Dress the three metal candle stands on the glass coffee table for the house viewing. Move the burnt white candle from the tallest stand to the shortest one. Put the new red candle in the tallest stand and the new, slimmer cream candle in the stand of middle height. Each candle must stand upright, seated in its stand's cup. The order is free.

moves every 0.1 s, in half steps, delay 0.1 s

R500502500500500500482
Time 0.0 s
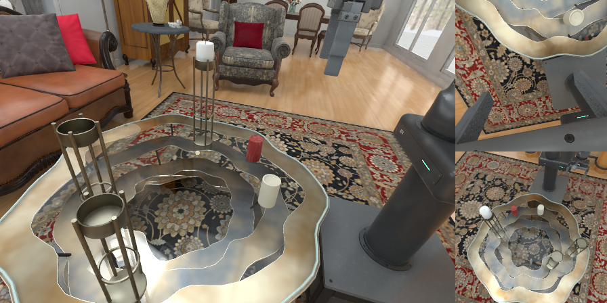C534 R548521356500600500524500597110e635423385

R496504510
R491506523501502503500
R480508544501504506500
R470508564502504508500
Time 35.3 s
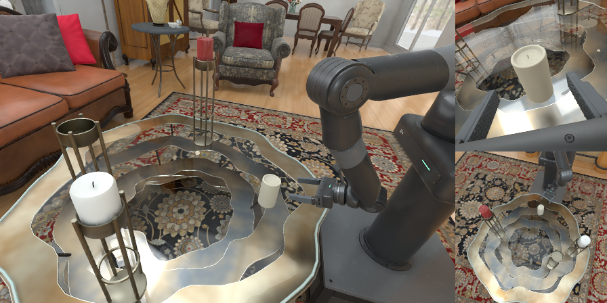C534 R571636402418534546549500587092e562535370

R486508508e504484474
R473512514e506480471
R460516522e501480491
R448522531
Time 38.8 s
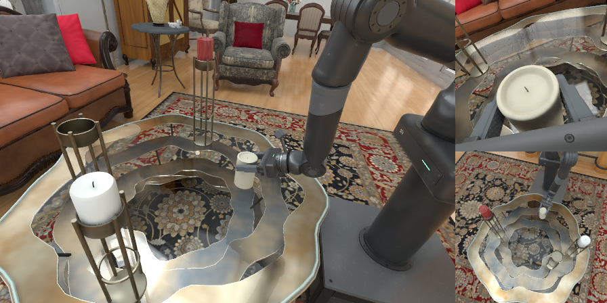C534 R517613407412534534536500593064e565496372

R414426480500490500500
R414426480500490500500
R416426481500490500500
R417426479502490501500
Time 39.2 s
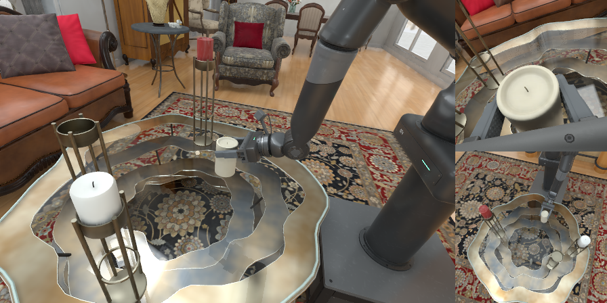C534 R499598403410535527529500596064e570481373

R416428481502490501500
R414428480500490500500
R414426480499492502500
R416426481499492502500
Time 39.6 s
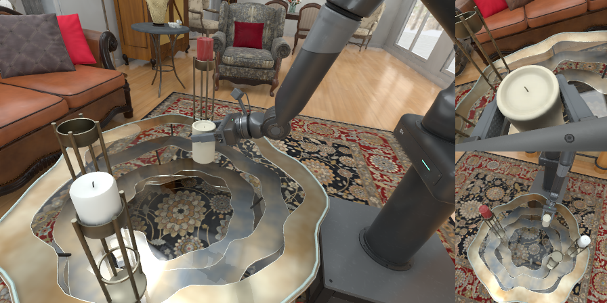C534 R481582399408534521523500597064e574472375

R417426479500490500500
R416426481500490500500
R415424478500490500500
R417426479500490500500
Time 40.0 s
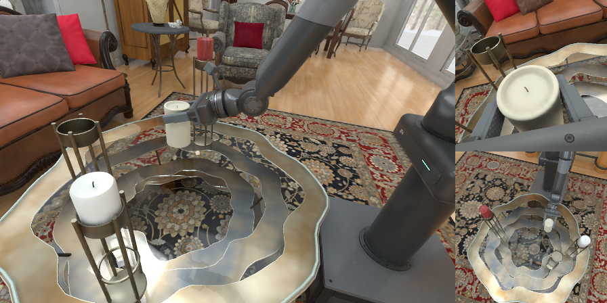C534 R463567394407534515516500599064e577468377

R418424477500488500500
R419424476500488500500
R417426475499490502500
R415430474499490502500
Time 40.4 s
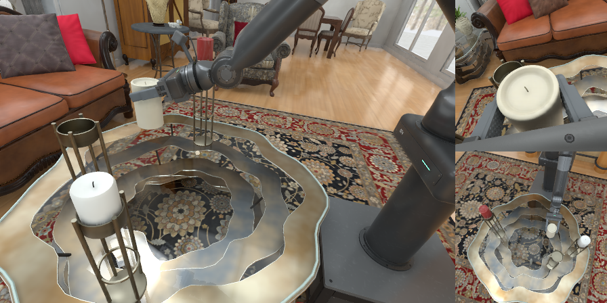C534 R446551389406534508508500600064e577467380

R411438473500490500500
R405444472500490500500
R402464465502488501500
R403488463501488503500
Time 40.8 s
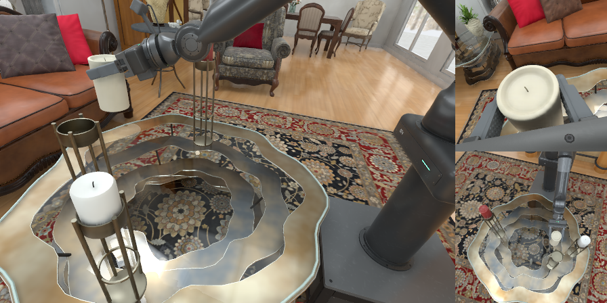C534 R426539382406535501501500600064e571476383

R412514467499488502500
R430534473500490500500
R452542482500492500500
R475540487
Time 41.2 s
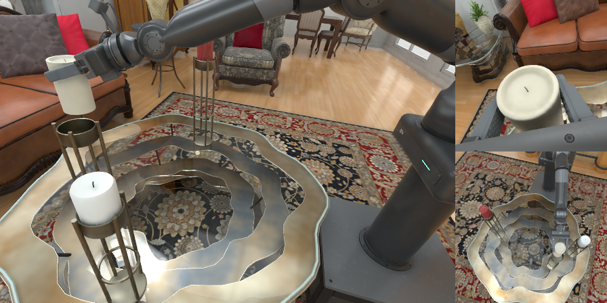C534 R411544376406535494494500600064e562498387

R488528497
hold
hold
hold
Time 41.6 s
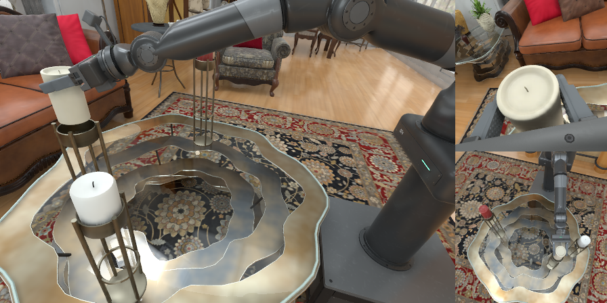C534 R409548376406534493493500600064e561503387

R501512498
R500522496
R500532496
R501534498
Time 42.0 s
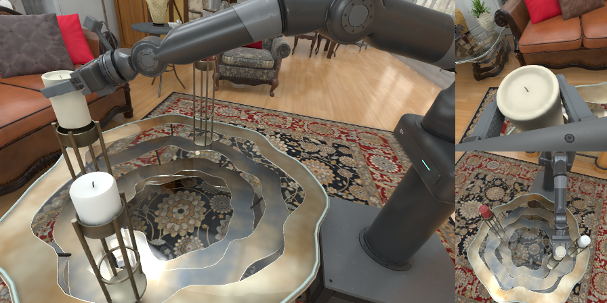C534 R409552375406534493493500600064e561505387

R500538500
R500538500
R500532500
R502528501
